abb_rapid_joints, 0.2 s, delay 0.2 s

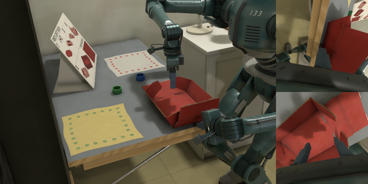R joints 98 23 -99 100 -83 84 -75, 431 -48 876, 0 0 -100, -49 -87 0, 69. L joints 49 54 -59 83 129 -72 2, 463 189 811, -11 -87 -49, -5 -49 87, 0. Torso joints 301. Base. Camera 1049 950 1488, -36 -79 -49, -89 45 -7
T_ROB_R: MoveAbsJ [98.5,23.1,-98.6,100.2,-83.2,83.6,-74.6], vmax, fine, tool0;
T_ROB_R: g_MoveTo 68.5;
T_ROB_L: MoveAbsJ [49.2,54.1,-59.2,82.5,129.3,-72.5,2.5], vmax, fine, tool0;
T_ROB_L: g_MoveTo 0.0;
Set_torso [300.7];
Set_base [0.0,0.0,0.0];

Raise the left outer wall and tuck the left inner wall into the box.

T_ROB_R: MoveAbsJ [100.2,26.1,-98.2,102.3,-81.8,84.5,-59.2], vmax, fine, tool0;
T_ROB_R: g_MoveTo 73.5;
T_ROB_L: MoveAbsJ [49.1,54.0,-59.2,82.5,129.3,-72.4,2.4], vmax, fine, tool0;
